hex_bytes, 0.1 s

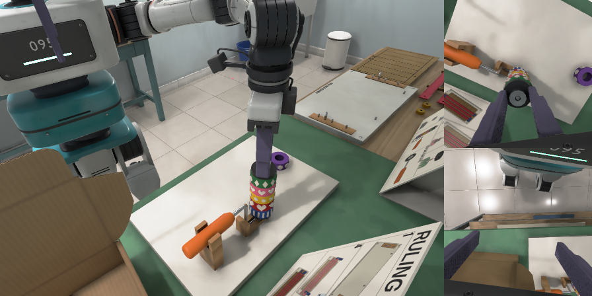R -367 169 463, 0 100 0, 84 0 54, 128. L 63 364 398, 0 100 0, 23 0 97, 36. Base. Camera 549, -3 63 78, 100 5 0

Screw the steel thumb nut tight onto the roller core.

8008008008008008000008038057FC7F3802574B73800800800
